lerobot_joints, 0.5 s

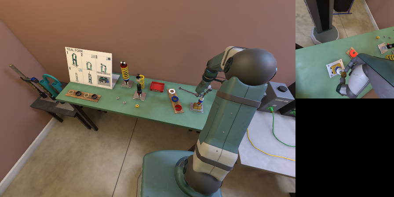R joints 18 32 98 50 -124, 540 -192 172, 17 -58 -80, -22 77 -60, 10, tips 18 29 107, 18 64 108, 7 44 71. Torso joints 655. Base. Camera 14 176 798, 60 3 -80, 4 -100 0
{"j1.pos": 17.8, "j2.pos": 32.1, "j3.pos": 97.8, "j4.pos": 49.9, "j5.pos": -124.2, "grip.pos": 10, "thumb_x.pos": 18.1, "thumb_y.pos": 29.0, "thumb_z.pos": 106.6, "index_x.pos": 18.0, "index_y.pos": 64.1, "index_z.pos": 107.5, "middle_x.pos": 6.5, "middle_y.pos": 43.6, "middle_z.pos": 71.4, "t1.pos": 655.0, "forward.pos": 0.0, "left.pos": 0.0, "turn_left.pos": 0.0}

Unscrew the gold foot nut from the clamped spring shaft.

{"j1.pos": 19.8, "j2.pos": 36.8, "j3.pos": 89.6, "j4.pos": 53.5, "j5.pos": -61.6, "grip.pos": 10, "thumb_x.pos": 17.1, "thumb_y.pos": 29.0, "thumb_z.pos": 106.6, "index_x.pos": 18.4, "index_y.pos": 63.9, "index_z.pos": 107.6, "middle_x.pos": 5.7, "middle_y.pos": 43.6, "middle_z.pos": 73.1, "t1.pos": 655.0, "forward.pos": 0.0, "left.pos": 0.0, "turn_left.pos": 0.0}
